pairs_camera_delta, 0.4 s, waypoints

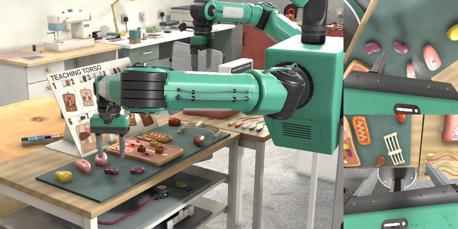R 111 -170 1869, 0 96 29, 48 -25 84, 110. L -183 120 1550, 1 96 29, -99 -3 13, 55. Camera 1411, 0 -96 -29

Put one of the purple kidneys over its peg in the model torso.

R: position x=+0 y=+0 z=+0 rotation rx=+0.0 ry=+0.0 rz=+0.1 | L: position x=+0 y=+10 z=+1 rotation rx=-0.4 ry=-30.9 rz=-9.0 grip=-9
